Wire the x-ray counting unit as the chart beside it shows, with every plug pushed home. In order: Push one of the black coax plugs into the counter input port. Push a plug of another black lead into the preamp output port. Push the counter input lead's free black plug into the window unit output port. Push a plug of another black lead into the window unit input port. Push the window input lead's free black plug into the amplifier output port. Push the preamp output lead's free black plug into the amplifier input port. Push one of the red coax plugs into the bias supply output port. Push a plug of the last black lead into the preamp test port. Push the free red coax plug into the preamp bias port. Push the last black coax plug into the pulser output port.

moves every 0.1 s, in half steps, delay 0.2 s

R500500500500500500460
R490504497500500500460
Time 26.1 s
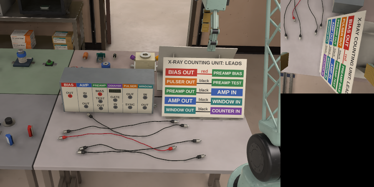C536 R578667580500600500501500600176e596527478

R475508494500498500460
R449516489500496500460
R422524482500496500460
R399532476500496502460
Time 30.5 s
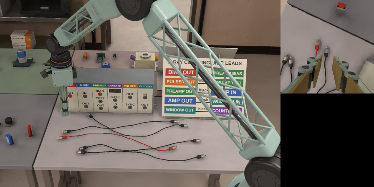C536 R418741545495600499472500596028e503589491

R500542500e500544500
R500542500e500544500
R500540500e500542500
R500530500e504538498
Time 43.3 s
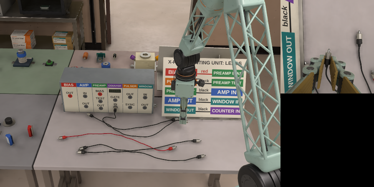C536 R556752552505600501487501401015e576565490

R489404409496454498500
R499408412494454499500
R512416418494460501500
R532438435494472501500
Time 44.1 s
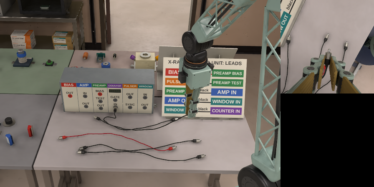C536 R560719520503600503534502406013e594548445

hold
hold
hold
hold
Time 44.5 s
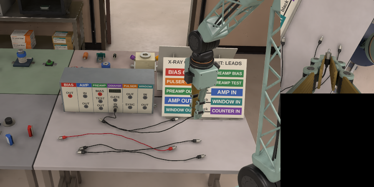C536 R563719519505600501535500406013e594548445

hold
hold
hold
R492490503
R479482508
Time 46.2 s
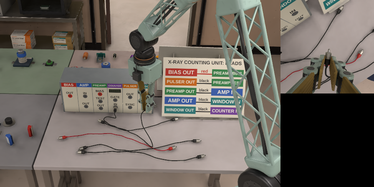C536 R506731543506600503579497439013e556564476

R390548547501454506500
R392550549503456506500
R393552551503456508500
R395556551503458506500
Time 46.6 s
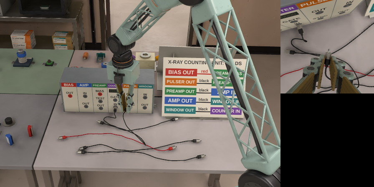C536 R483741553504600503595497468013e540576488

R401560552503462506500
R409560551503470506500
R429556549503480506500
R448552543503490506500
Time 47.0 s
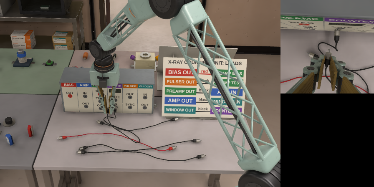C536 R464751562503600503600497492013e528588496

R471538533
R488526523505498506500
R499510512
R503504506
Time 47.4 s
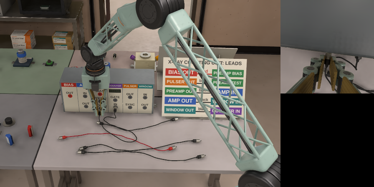C536 R454761570502600504600498499013e518600504

hold
hold
hold
hold
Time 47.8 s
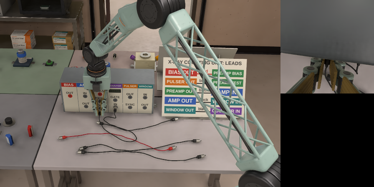C536 R455762571500600505600500500013e519600504

R501500506494500499500
R501500512488500499500
R500502516
R500500516
R500498520
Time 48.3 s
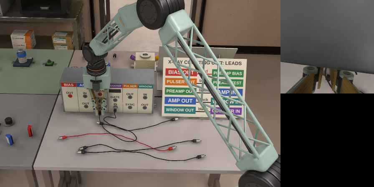C536 R455762573501600500600499500013e519603508

R501500526502500502500
R499500532
R498500536
R498502536
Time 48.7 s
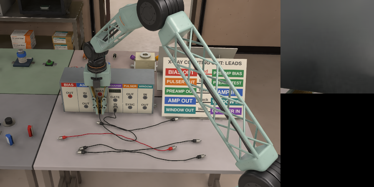C536 R455762575500600498600500500013e519605510

R499502526
R499500508
R499500494
R499500492
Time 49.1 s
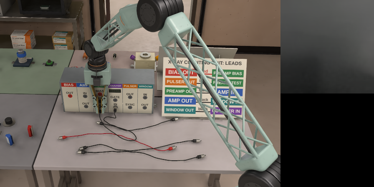C536 R455762576500600496600500500013e519606511

hold
hold
R500500500502500502500 B500500500
R500500500502500502500
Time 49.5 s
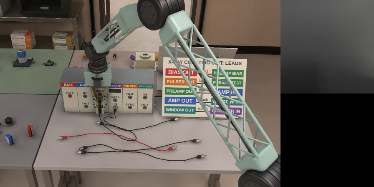C536 R455762576499600500600501500013e519604509

hold
hold
R500500500500500498514
hold
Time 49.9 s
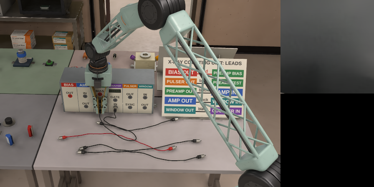C536 R455762576499600501600501500013e520603509

hold
hold
hold
hold
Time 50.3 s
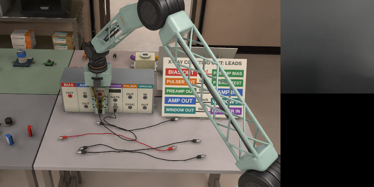C536 R455762576499600501600501500027e519603509

R502494500
R506480495498500498500
R519464490
R546456479
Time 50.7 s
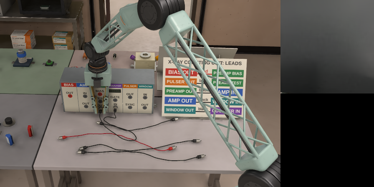C536 R455760576500600500600500500028e520603509

R577456470500504500490
R599468468500514500500
R612482471498526498500
R618492474498540498500
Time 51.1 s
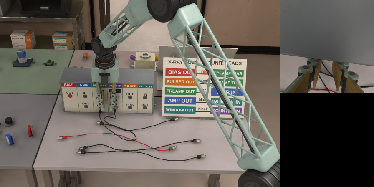C536 R469752570499600501600501496020e530591503

R618496476498552498500
R619500480498560496500
R619504486498564496500
R619508488498564496500
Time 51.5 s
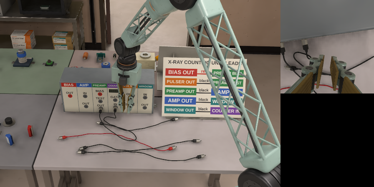C536 R494751564498600501592502461018e545580499

R620512490498564496500
R616516496498562496500
R609522501498558496500
R591528507498546496500
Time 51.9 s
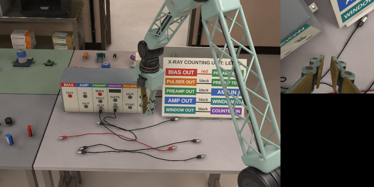C536 R519753562498600501565502424018e557575500

R565530510498532496500
R537528508499518494500
R515522507
R502512504
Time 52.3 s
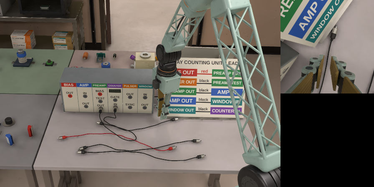C536 R534759563498600500544501410018e564576505

R500504502500500498500
hold
hold
R500508502
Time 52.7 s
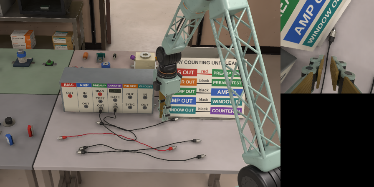C536 R534761564500600500543500410018e563577506

R500518502
R500524502
R500524500
R500522498
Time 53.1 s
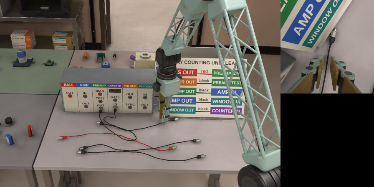C536 R534764564500600500543500410017e562579508

R500520498
R500510500
hold
hold
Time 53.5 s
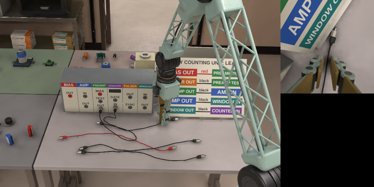C536 R534767564500600500543500410018e561581510

R500500500500500500483
hold
hold
hold
hold
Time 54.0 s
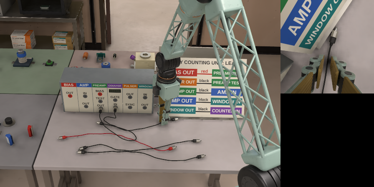C536 R534768564500600500543500410010e560581511

hold
hold
hold
R495498492
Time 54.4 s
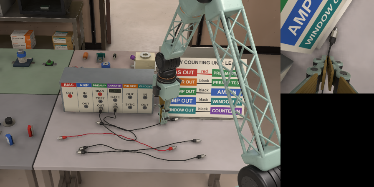C536 R534768564500600500543500410002e560581511

R486492481
R477490470
R470494461
R468502459
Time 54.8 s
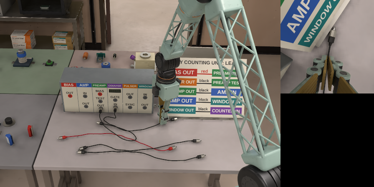C536 R533767562500600500543500410002e560581509

R475506468
R484506481
hold
R498500498
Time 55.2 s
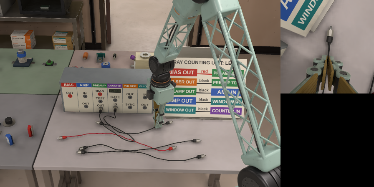C536 R526767554501600500543500410002e555579505

hold
hold
hold
hold
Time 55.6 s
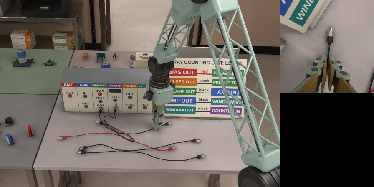C536 R526767554500600500543500410002e555579505

hold
hold
R500500500500500500525
hold
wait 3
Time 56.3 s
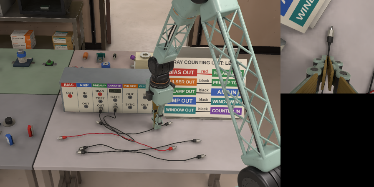C536 R526767554500600500543500410004e555579505

hold
R504498500
R511492505502500498500
R519486510
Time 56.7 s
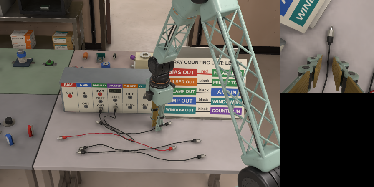C536 R526767554500600500543500410028e555579505

R528484515502500498500
R536488518502500496500
R536492518502500496500
R534498517502500496500
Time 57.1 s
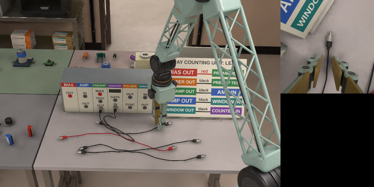C536 R530764556501600501543500410028e559577504

R532498515502500496500
R523500510502500496500
R511500505
hold
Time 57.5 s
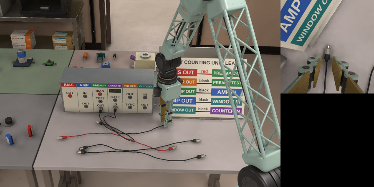C536 R537764559503600501543500410028e562577505

hold
hold
R500506502
R498514502
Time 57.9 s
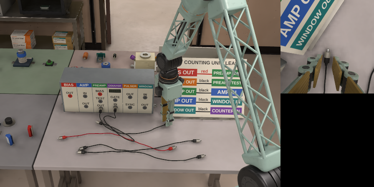C536 R538764560504600502543500410028e562577505

R498518502
R500514500500498500472
R500508500
hold
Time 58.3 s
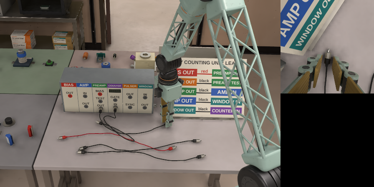C536 R538767560504600502543500410028e560579507

hold
hold
hold
hold
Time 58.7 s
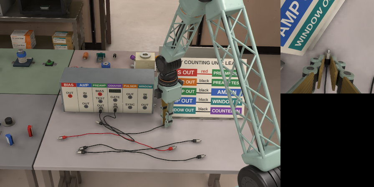C536 R538767560504600502544500410014e560579508

hold
R500498500
R500488500
R496476500
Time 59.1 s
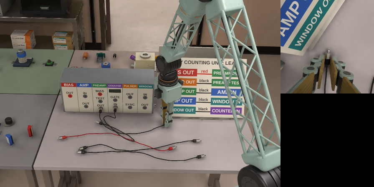C536 R538767560504600502544500410013e560579508

R488468501500496500500
R480468502500490500500
R472474503500478500500
R466482503500464500500
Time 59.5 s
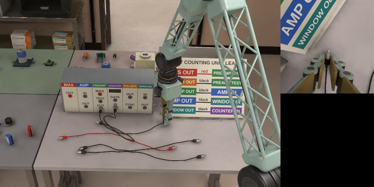C536 R537763560504600502545500411013e561577505

R460488506500450500500
R458492506500440500500
R458496506500434500500
R458500506500434502500
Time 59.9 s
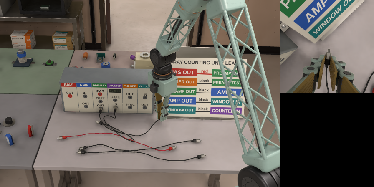C536 R529758561504600503570500428013e558576501

R459500508500434502500
R459500510500436502500
R461500512500444502500
R461502514500456502500
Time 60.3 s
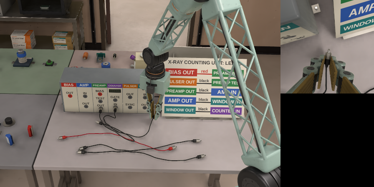C536 R520758563502600505595499470013e554577501

R466504522500472502500
R471504527500484502500
R483504528
R492502525
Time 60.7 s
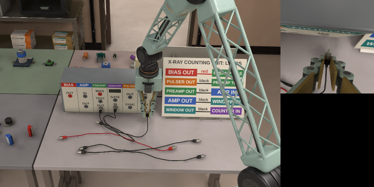C536 R513758567501600505600499498013e551580504

R499502514
hold
R500500500
hold
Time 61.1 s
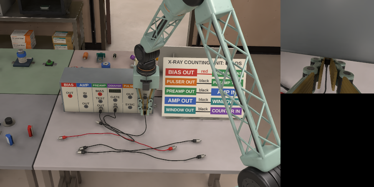C536 R511759571500600504600500499013e550582506

hold
R499500506
R499498510
R499500514
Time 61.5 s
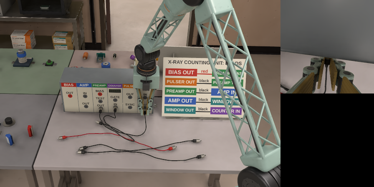C536 R511759571500600505600500499013e550582505

R502500516
R500500520
R500500524
R499500530
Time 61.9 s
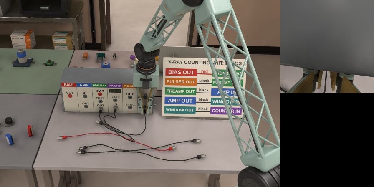C536 R511759574500600504600500499013e550583507

R500500536
R497500532
R499500526
R497500510
